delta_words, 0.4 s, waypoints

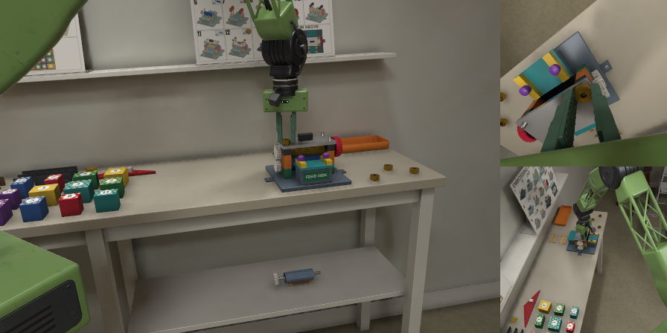R 83 271 995, 0 100 0, -99 0 15, 22. Base. Camera 382, -2 32 95, 100 5 0

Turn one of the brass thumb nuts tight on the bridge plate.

R right 1 near 1 cw 14 open 15 B500500500
